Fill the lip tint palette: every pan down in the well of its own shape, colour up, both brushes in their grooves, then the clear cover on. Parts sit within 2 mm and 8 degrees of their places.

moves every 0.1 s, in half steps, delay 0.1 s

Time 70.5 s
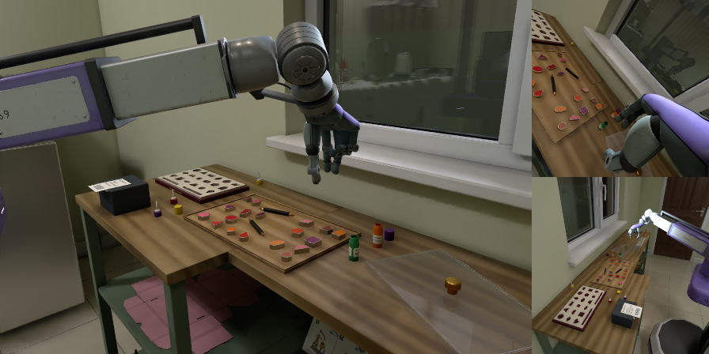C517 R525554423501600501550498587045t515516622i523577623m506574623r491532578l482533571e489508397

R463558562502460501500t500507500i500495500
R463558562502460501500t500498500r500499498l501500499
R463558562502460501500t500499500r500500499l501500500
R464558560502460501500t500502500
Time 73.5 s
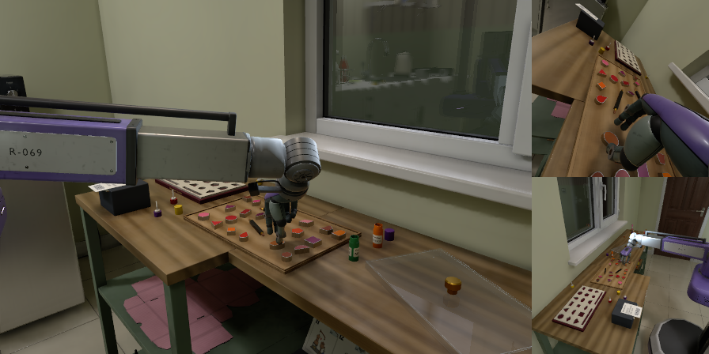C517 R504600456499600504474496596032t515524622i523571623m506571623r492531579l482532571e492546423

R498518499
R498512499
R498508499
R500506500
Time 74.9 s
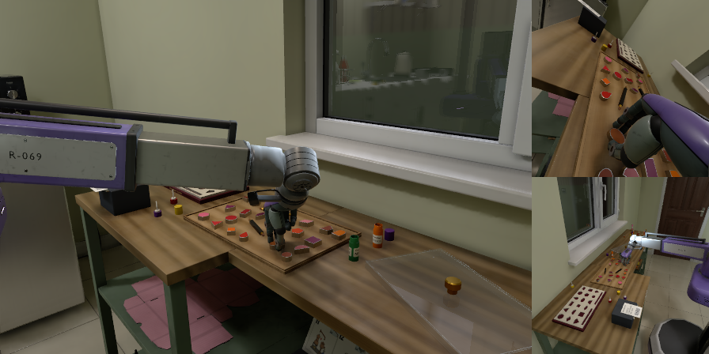C517 R504603455499600504474496596019t515529622i523563623m506563623r492531579l482532571e491550422

Rt500501500i500502501m500499500
Rt500503499r500500498l501500499
Rt500505499i500502500r500500497l501500498
Ri500499500m500497499r500499497
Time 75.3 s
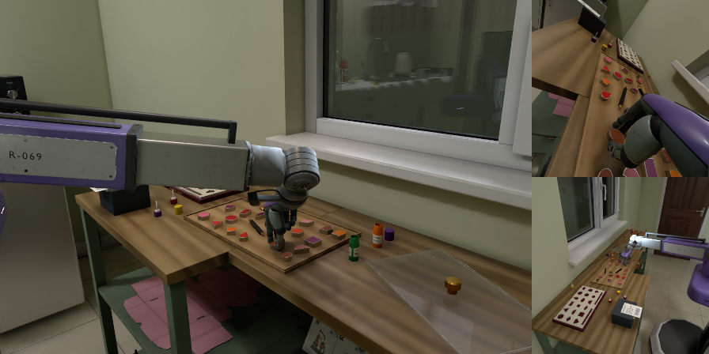C517 R504603455499600504474496596020t515529622i523564623m506563623r492531578l482532570e491550422

Rr500499497l501500498
hold
hold
R499486497
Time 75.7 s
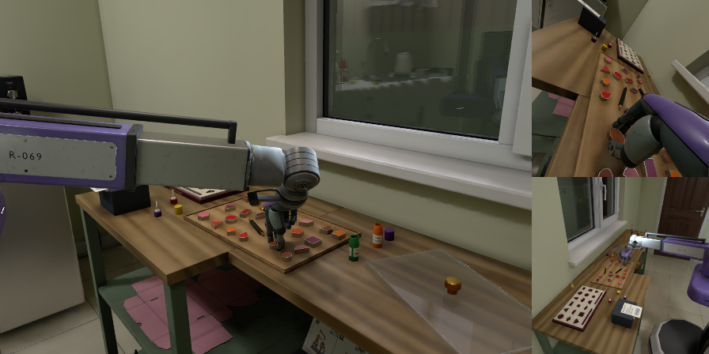C517 R504603455499600504474496596018t515530622i524563623m506563623r492530575l482532568e491550422

R497474501
R492464516500506500500
R483460536500510500500
R469462563500518500500
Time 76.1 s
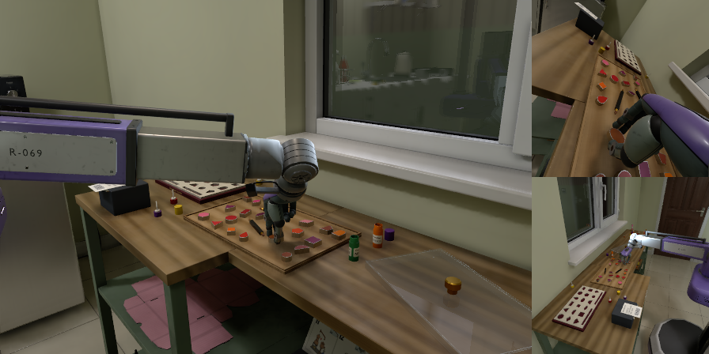C517 R503598457499600504476496597018t515530622i524563623m506563623r492530575l482532567e491546423

R458470584500524500500
R450478600501528498500
R446482607501530498500
R445484609501530498500
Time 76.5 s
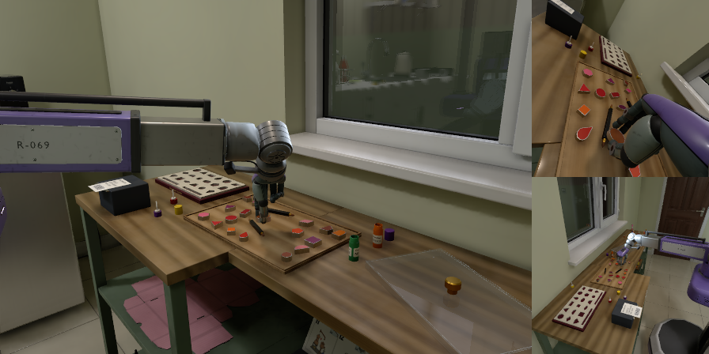C517 R495593474500600503491497600018t515530622i524563623m506563623r492530575l482532567e480541435

R446488607502530501500
R445490609502530501500
R445494609503532499500
R446494612501532498500
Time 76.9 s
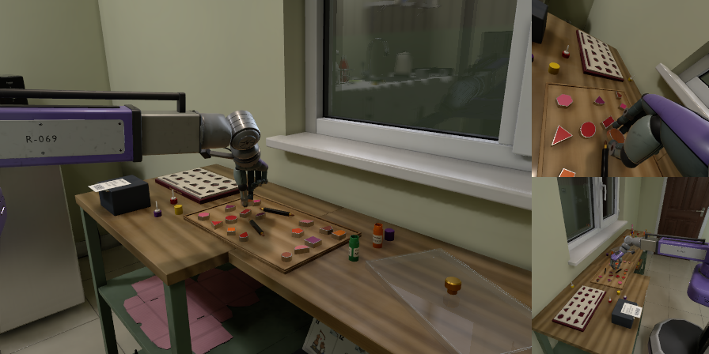C517 R485591495500600503512497599018t515530622i524563623m506563623r492530575l482532567e465539451

R447496610503532499500
R447496610503530499500
R445496609503530499500
R444498611501530498500
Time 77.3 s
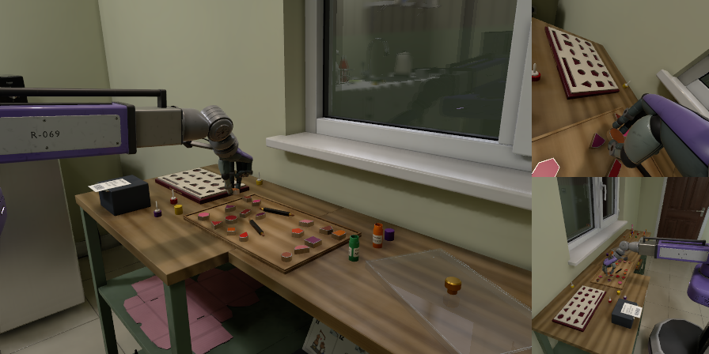C517 R475590517501600503532497595018t515530622i524563623m506563623r492530575l482532567e451539469

R447500610501532498500
R447502610501530498500
R447502610503530499500
R445502609502530501500
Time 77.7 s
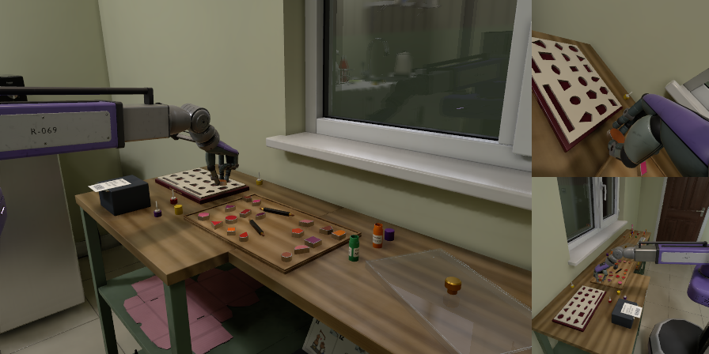C517 R464591538502600502551497586018t515530622i524563623m506563623r492530575l482532567e438539489

R446504607502530501500
R448508604501530498500
R451512601501528498500
R457514586503526499500
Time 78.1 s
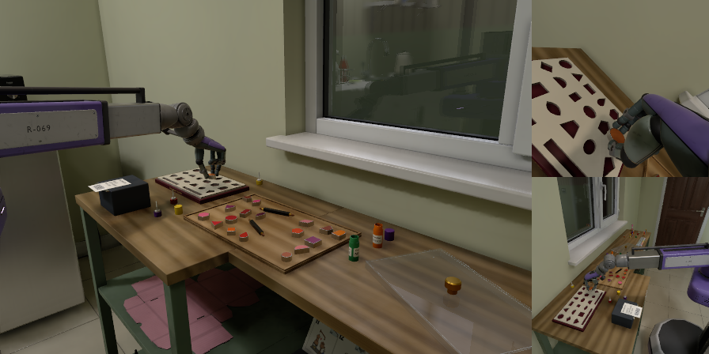C517 R454592559503600502567497574018t515530622i524563623m506563623r492530575l482532567e426540510

R466516570502520501500
R477520544502512501500
R488520523500506500500
R495514506
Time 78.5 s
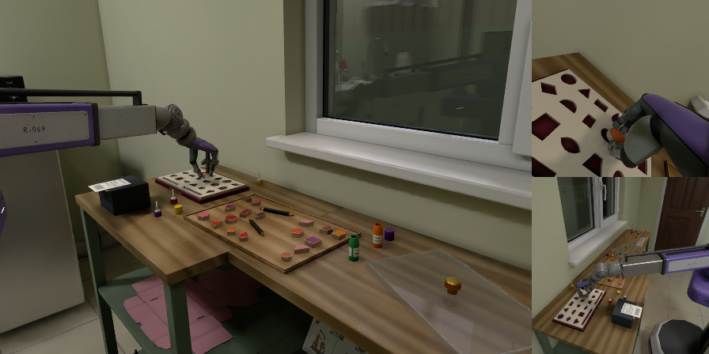C517 R448596572503600502576496565018t515530622i524563623m506563623r492530575l482532567e418543526

hold
hold
hold
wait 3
R505502503502494501500
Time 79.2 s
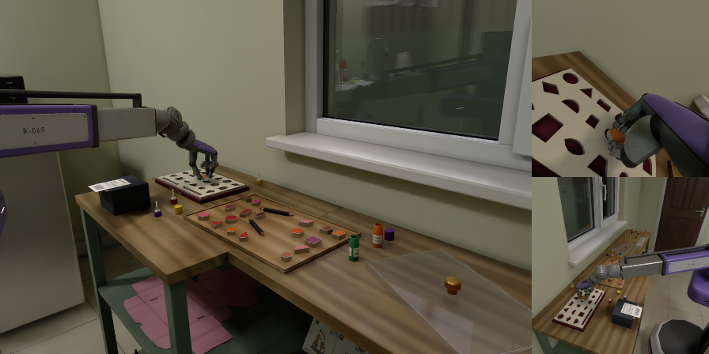C517 R448598572503600502576496565018t515530622i524563623m506563623r492530575l482532567e417545527

R508506506502490501500
R506508505501492503500
R502508501
R501508498
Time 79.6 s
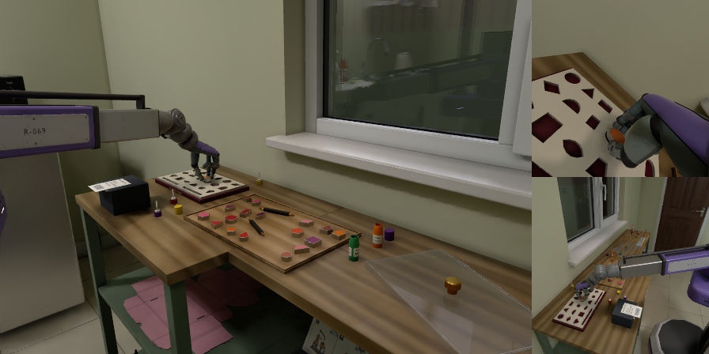C517 R449599574502600503573497568018t515530622i524563623m506563623r492530575l482532567e420546527

R499508497
hold
hold
hold
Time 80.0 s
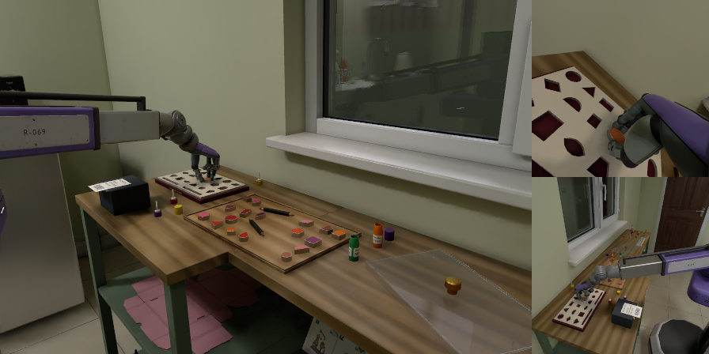C517 R449600573501600503573497568018t515530622i524563623m506563623r492530575l482532567e420547527

R500500500t500501500m500498499
R500498500t501500500m500499500
Rt500499500i500501500m500501500
hold
R499498497t500499500i500502500m500501500
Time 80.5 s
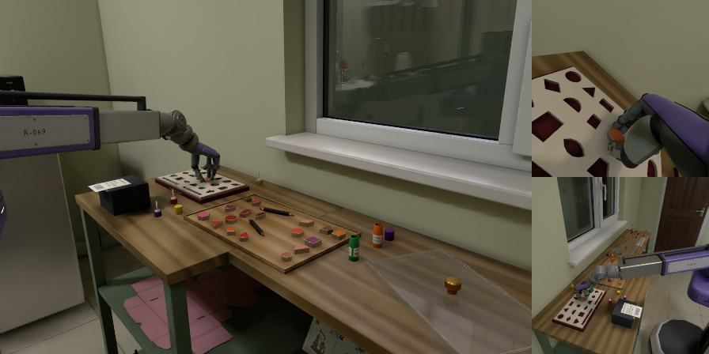C517 R449600574501600503573497568019t515529622i524563623m506563624r492530575l482532567e420547528

Rt500498500i500502500m500501500
Rt500496500i500504500m500503500
Rt500495500i500503500
Rt500495500
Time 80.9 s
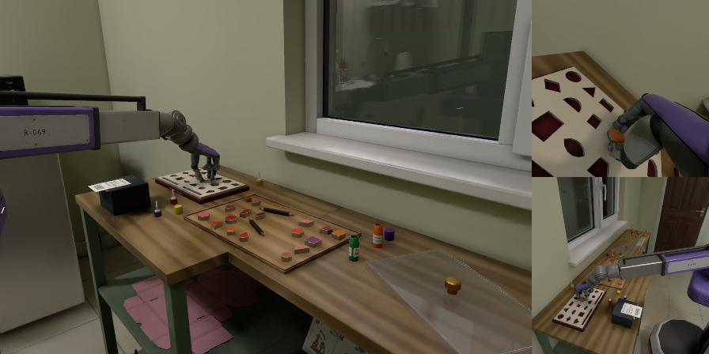C517 R449600574501600503573497568023t515528622i524566623m506565624r492530575l482532567e420547527

hold
hold
hold
hold
R502484496t501500501
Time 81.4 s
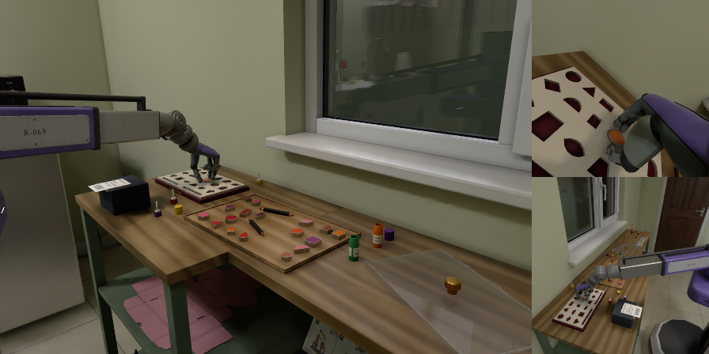C517 R449600574501600503573497568029t515524622i524568623m506567624r492530575l482532567e420547527

R506470489t501498501i500503500m500503500r500500501l500500501
R518464471t500498500i500505500m500506499l500500502
R531470451t500499500r500501502
R544476428t499500500i500502500m500502500l500501502
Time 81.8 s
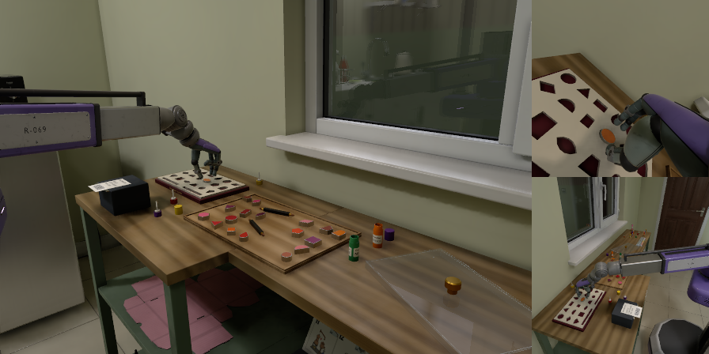C517 R451596570501600503573497568034t516522622i524571623m506571623r492530576l482532569e421544525

R555480413
R561484405r499500501
R562486404
R562490404
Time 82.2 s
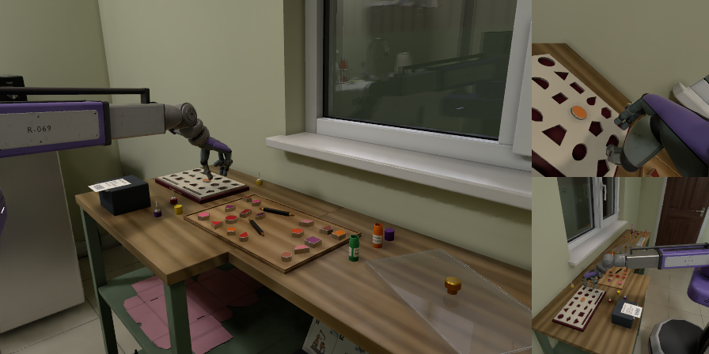C517 R461592554501600503573497568035t515522622i524573623m506572623r491531578l482532570e429541511

R563490402498502499500l501500501
R563492402
R564492400
R563494402
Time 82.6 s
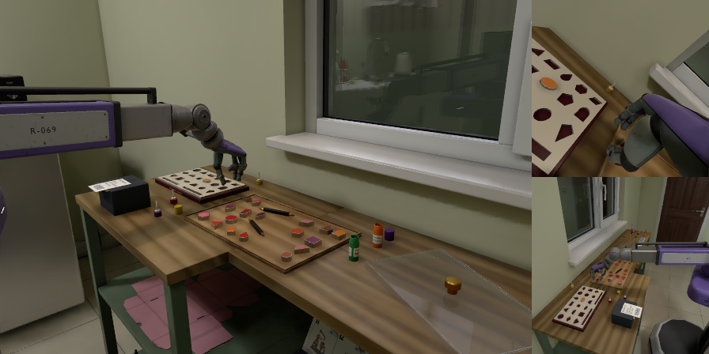C517 R474591535501600503573497568035t515522622i524573623m506572623r491531579l482532570e438539495

R564496400500502500500
R563498402
R563498402
R563498402
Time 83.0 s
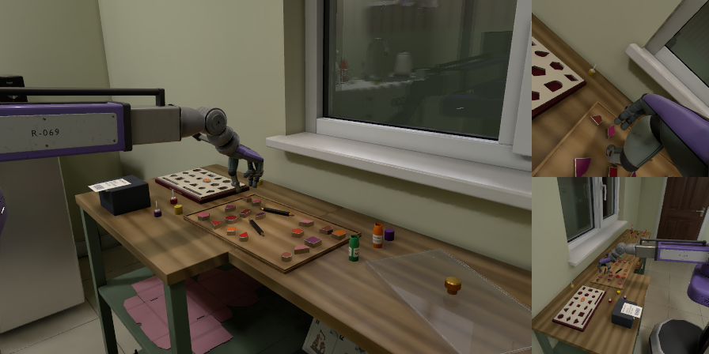C517 R486590517501600503574497567035t515522622i524573623m506572623r491531579l482532571e448539479

R563498402498502499500
R563500402
R563500402
R564502400
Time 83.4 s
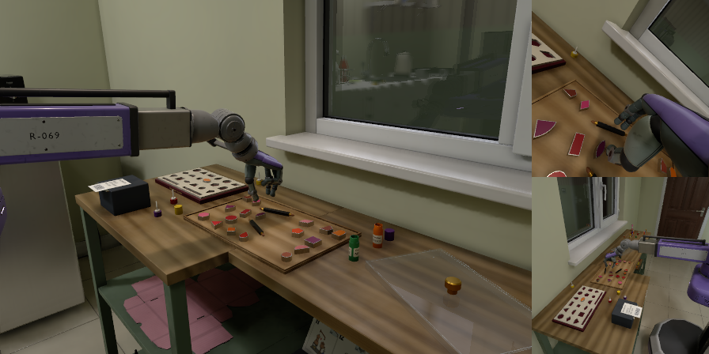C517 R499591498502600503574497567035t515522622i524573623m506572623r491531579l482532571e457539463

R563502402
R563504402
R563506402499502497500
R561510405
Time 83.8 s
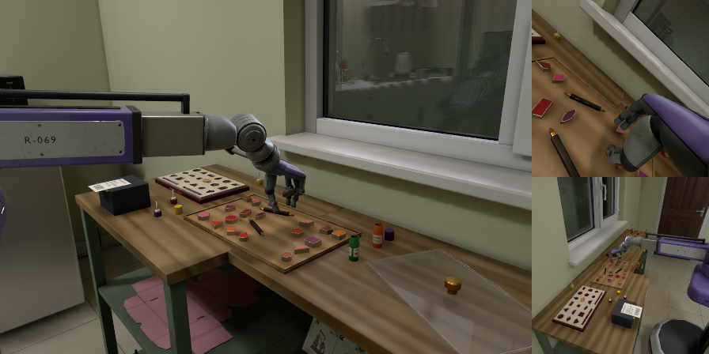C517 R511591479502600503574497567035t515522622i524573623m506572623r491531579l482532571e468539448

R556510410
R550512422
R541514436
R528518456500502500500
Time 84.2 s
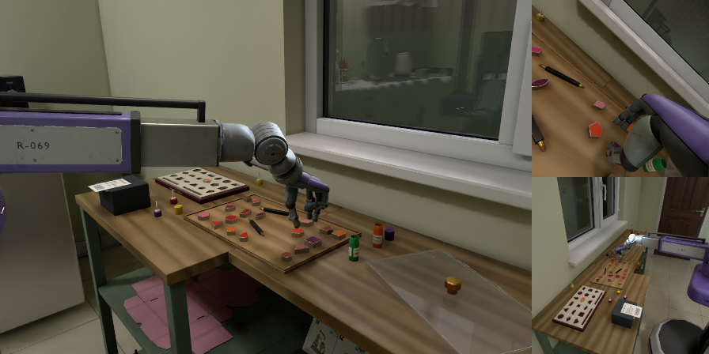C517 R522594463502600503575496566035t515522622i524573623m506572623r491531579l482532571e478542434

R515520472
R507514488
hold
hold
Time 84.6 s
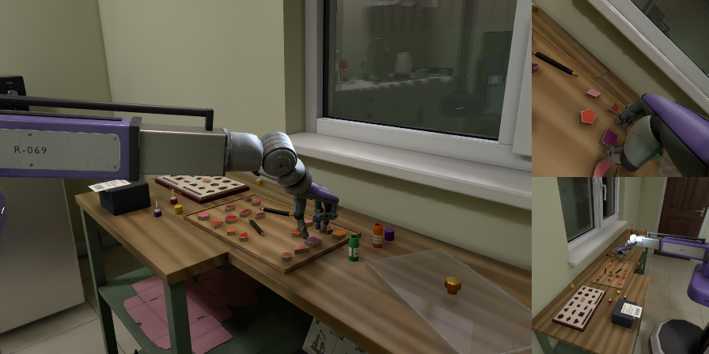C517 R525597458502600503575497566035t515522622i524573623m506572623r491531579l482532571e481545429

hold
hold
hold
R499498497
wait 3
R497506501
R497516501
R497522501
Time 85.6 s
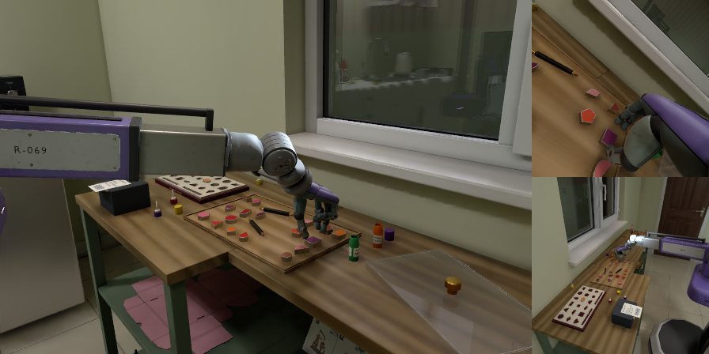C517 R525598458502600502575497566035t515522622i524573623m506572623r491531579l482532571e481545429

R498522499t500503500i500496500m500497500
R498516499t500506500i500493500m500493500
R498510499i500493500
Rt500506499i500492499m500493499
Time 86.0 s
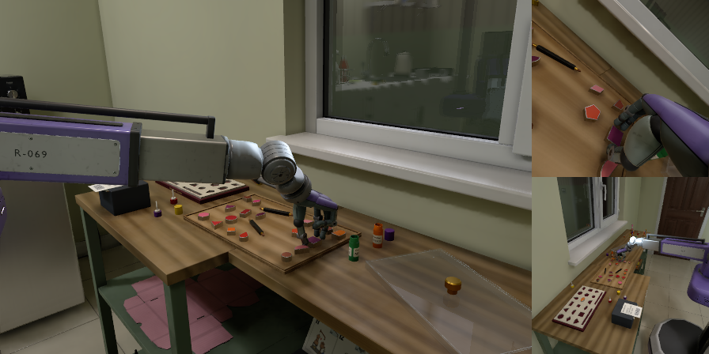C517 R525602458502600502575497566029t515525622i524569623m506569624r491531579l482532571e481549429

Rt500502499i500497499m500498499
Rt501503499m500498499r500500498l501500499
Rr500499497l501500498
hold
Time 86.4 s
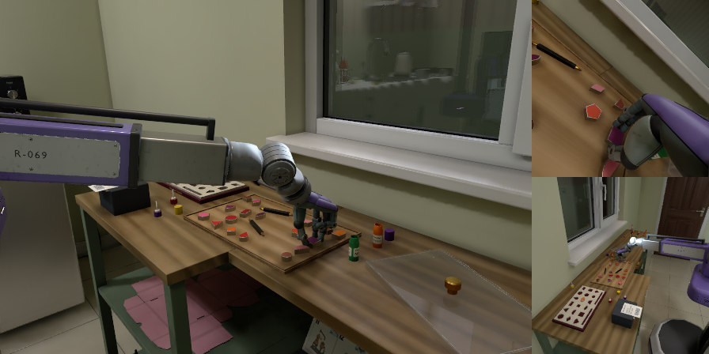C517 R525603458502600502575497566025t515525622i524566623m506566623r491531578l482532570e481549429

Rr500499497l501500498
hold
hold
R500488500
R497476501
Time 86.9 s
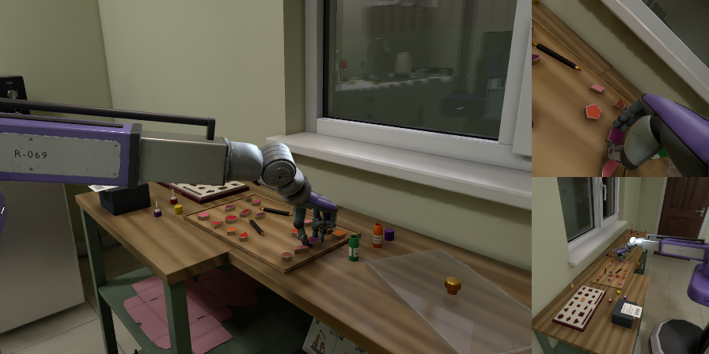C517 R525603458502600502575497566025t515526622i524566623m506566623r491530576l482532567e481549429

R487464511
R474462527
R457466552
R442472571
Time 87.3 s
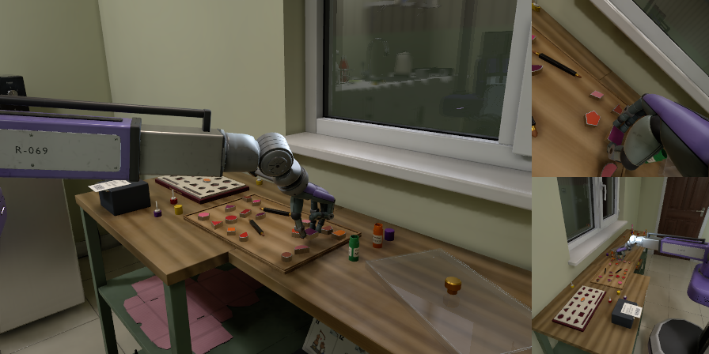C517 R523597461503600502575497566025t515526622i524566623m506566623r491530575l482532567e479545431

R431480584
R427482588
R425486592500500500500
R427486592
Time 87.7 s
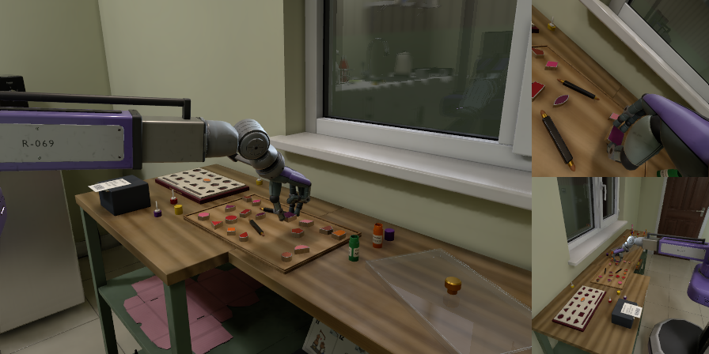C517 R510593476503600502575497566025t515526622i524566623m506566623r491530575l482532567e468541444

R424490593
R425492592
R425492592
R425492592
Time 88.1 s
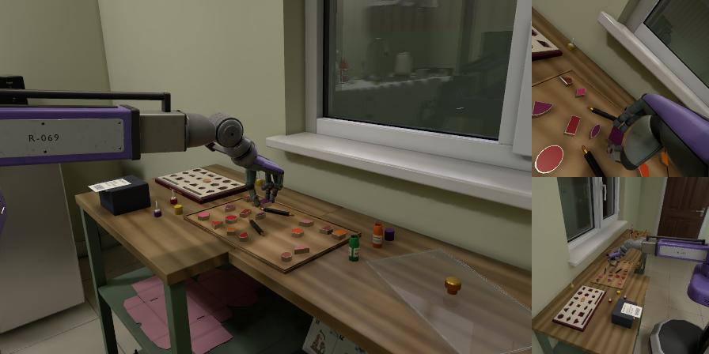C517 R496591494503600502575497565025t515526622i524566623m506566623r491530575l482532567e455539458

R425494592
R426496590
R425496592
R425496592
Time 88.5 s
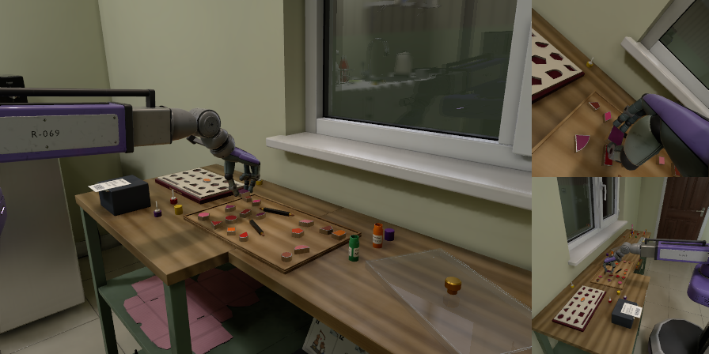C517 R481590512503600502575497565025t515526622i524566623m506566623r491530575l482532567e443539473

R426498590502502501500
R425498592
R425498592
R425498592
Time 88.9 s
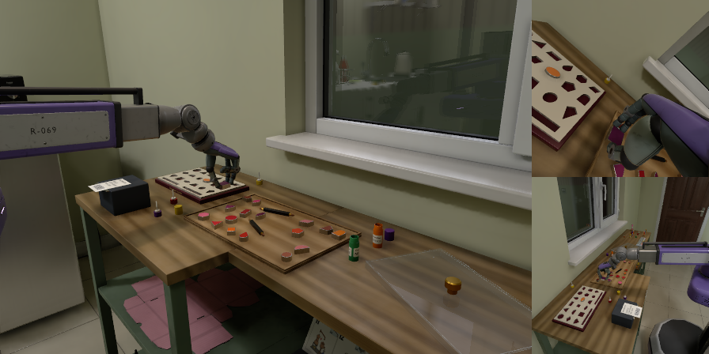C517 R467590530503600502576497565025t515525622i524566623m506566623r491530575l482532567e431539489

R425500592
R425502592
R427502592
R426502590
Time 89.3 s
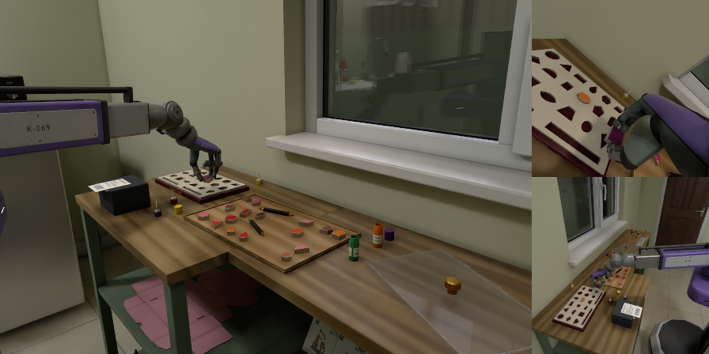C517 R452591549503600502576497565025t515525622i524566623m506566623r491530575l482532567e420539505

R425504592
R426506590
R429508587
R432510582
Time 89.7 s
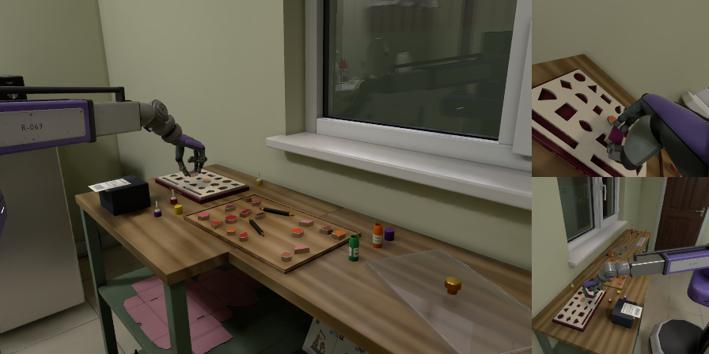C517 R437592567503600502576497565025t515525622i524566623m506566623r491530575l482532567e408540521

R442512571
R455514555
R471518534
R482520518
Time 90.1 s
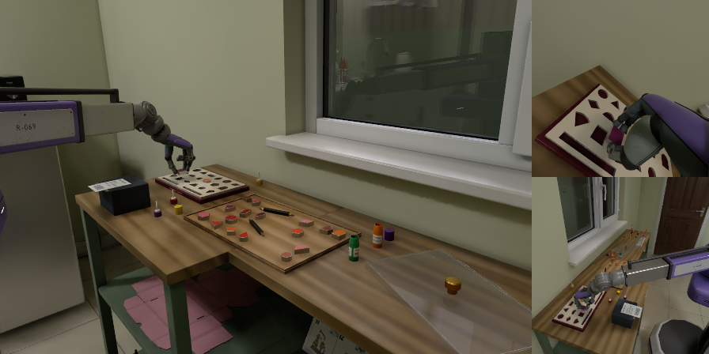C517 R426594581503600502576497565025t515525622i524566623m506566623r491530575l482532567e399542535

R493514505
hold
R501498498
hold
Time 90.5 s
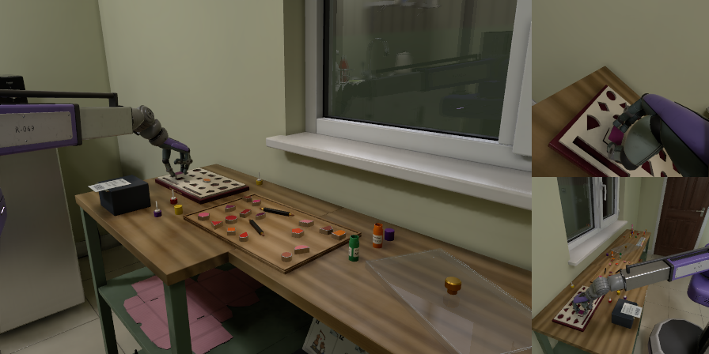C517 R424598584503600502576497565025t515525622i524566623m506566623r491530575l482532567e397545537

hold
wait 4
R502502501496500500500
R504506502494500499500
R504508502
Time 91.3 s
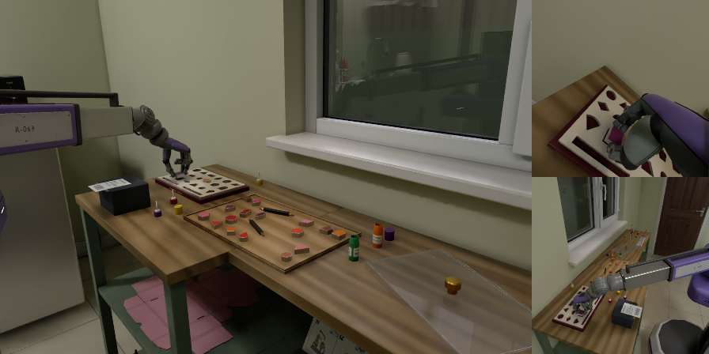C517 R424598584503600501576498565025t515525622i524566623m506566623r491530575l482532567e398545538

R503508499
R501508498
R501508498
hold
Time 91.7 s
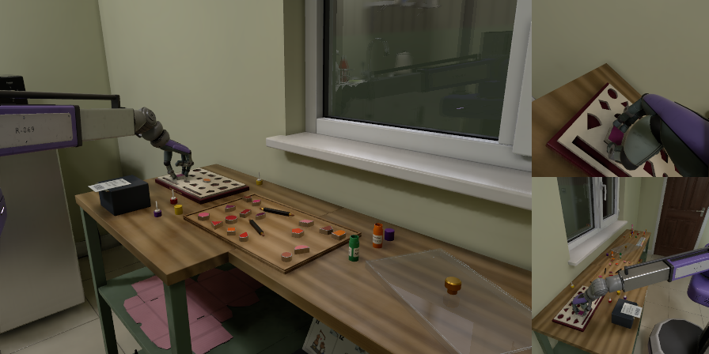C517 R424600584503600499576498565025t515525622i524566623m506566623r491530575l482532567e398547539

hold
R499500497t500503499
R499498497t500501500i500499500m500499500
Rt500499500i500501500m500501500r500499500
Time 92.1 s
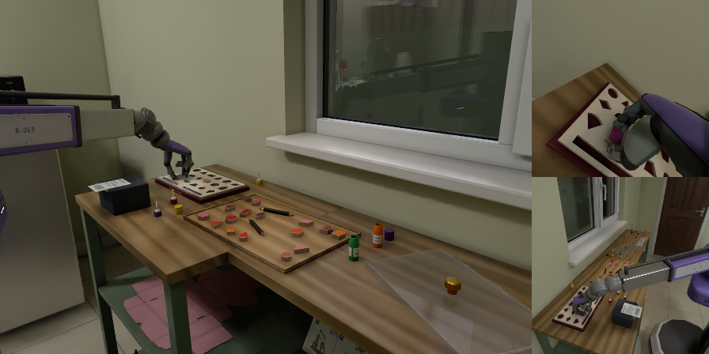C517 R424600584503600499576498565025t515526622i524566623m506566623r491530575l482532567e398547539

Rr500500499
Rt500498500i500501500m500501500r500501500
Ri500501500m500501500r500501500
Rt500496500i500503500m500503500
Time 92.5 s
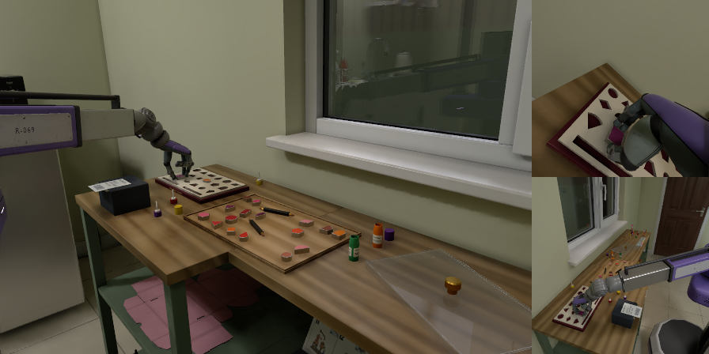C517 R424600584503600499576498565028t515524622i524567623m506567623r491530576l482532567e398547539

hold
Rt500496500r500499499
hold
hold
hold
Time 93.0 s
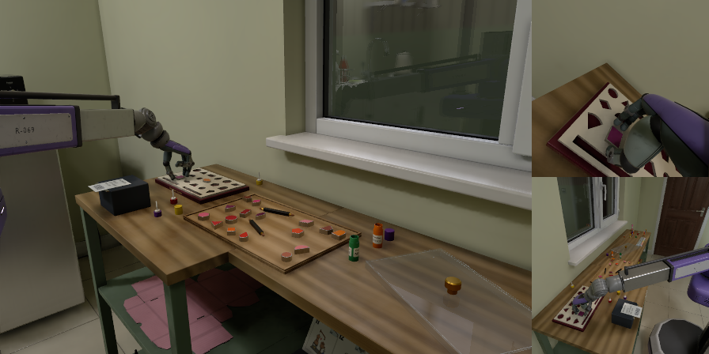C517 R424600584503600499576498565035t515520622i524570623m506570623r491530576l482532567e398547539

R503484495
R508470489500502500500t500502500i500501500m500501499r500501502l500500504
R523464469500506500500t500504500
R540470449500510500500m500501500l500501502
R558476429500514500500l500501501
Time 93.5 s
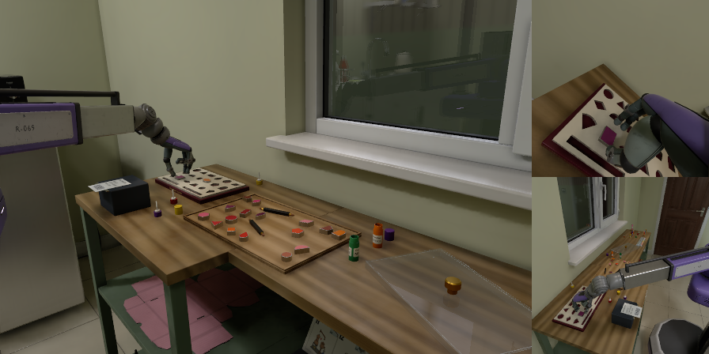C517 R426596582503600499577498564034t515522622i524571623m506571623r491531578l482532569e399544537

R566480417500516500500
R573484408500518500500l500500501
R575486404500518500500
R575488404500518500500
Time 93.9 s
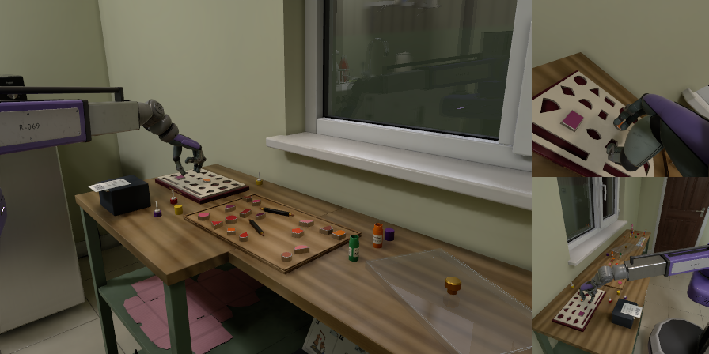C517 R438592567503600499583498556032t515524622i524571623m506571623r491531578l482532570e407540525

R575490404501518498500
R575492404501518498500
R575494404500518500500
R577494405500518500500
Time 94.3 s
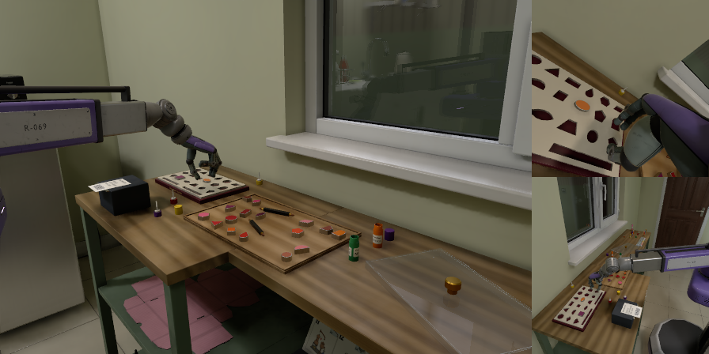C517 R453591549503600500589498545032t515524622i524571623m506571623r491531578l482532570e418539510

R577496405498518499500
R575496404499518497500
R575498404499520497500
R575498404500520500500
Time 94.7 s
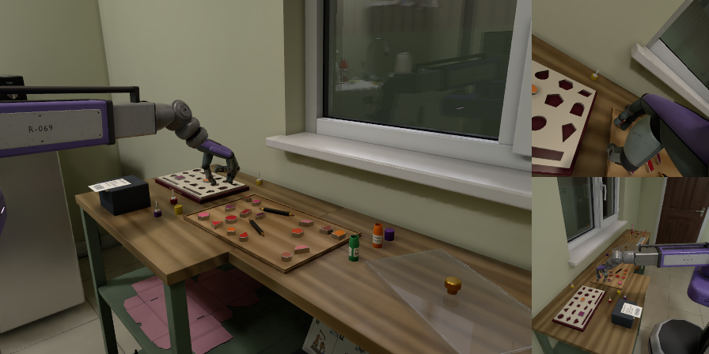C517 R468590530502600500594498534032t515524622i524571623m506571623r491531578l482532570e428538496

R574500406500518500500
R574500406500518500500
R575500404499518497500
R575502404499518497500
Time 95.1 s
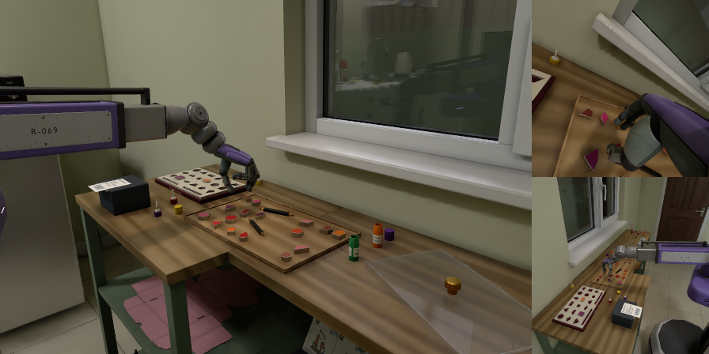C517 R483590512502600500598498522032t515524622i524571623m506571623r491531578l482532570e439538483

R575502404499518497500
R575504404500520500500
R575506404500520500500
R573510408500518500500
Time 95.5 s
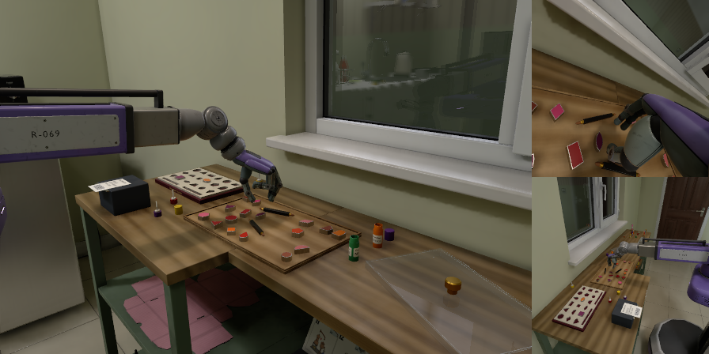C517 R498591494503600500599497510032t515524622i524571623m506571623r491531578l482532570e450539471

R569510412499516497500
R562512422499516497500
R551514434499514497500
R535518455
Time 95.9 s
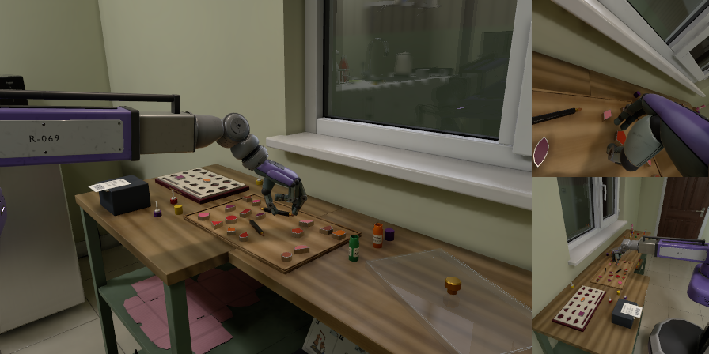C517 R511594477503600500600497498032t515524622i524571623m506571623r491531578l482532570e461541460

R521520473500504500500
R509514487
R503506495500502500500
hold
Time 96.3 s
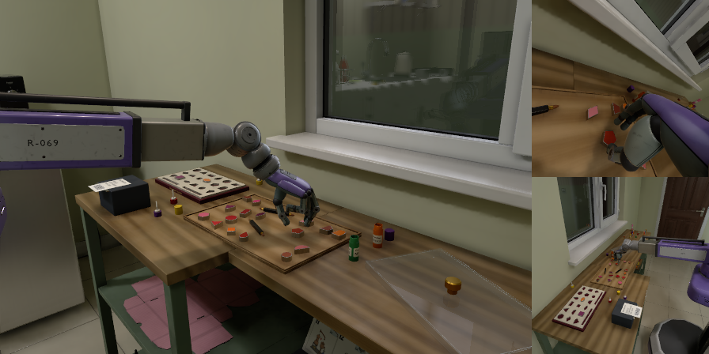C517 R517597470503600500600497494032t515524622i524571623m506571623r491531578l482532570e466544456

hold
hold
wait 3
R500506500
R499516502
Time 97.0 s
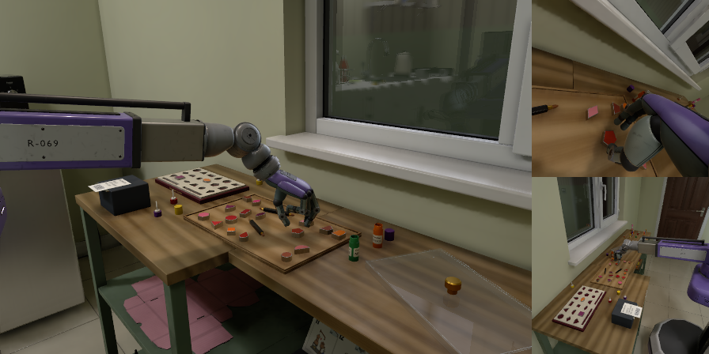C517 R517597470503600500600497494032t515524622i524571623m506571623r491531578l482532570e466545456

R499522502
R499522502t500502500i500499500m500498500
R498516499t500505500i500496500m500494500
R499510497
